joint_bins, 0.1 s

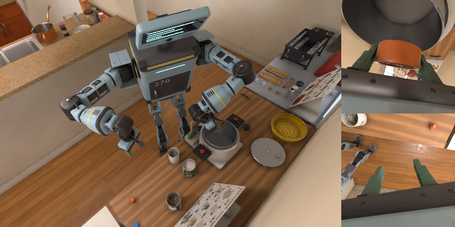R joints 110 62 -86 111 94 -96 4, 441 -323 311, 0 0 -100, 71 -70 0, 62. L joints 118 15 -119 106 85 -102 -7, 426 169 221, 12 63 -77, -99 13 -5, 81. Torso joints 475. Base. Camera 982 -256 1209, -60 16 -79, 34 94 -7

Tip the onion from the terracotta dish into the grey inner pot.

127 128 128 128 128 128 128 143 125 114 127 116 123 128 116 173 129 128 128 128
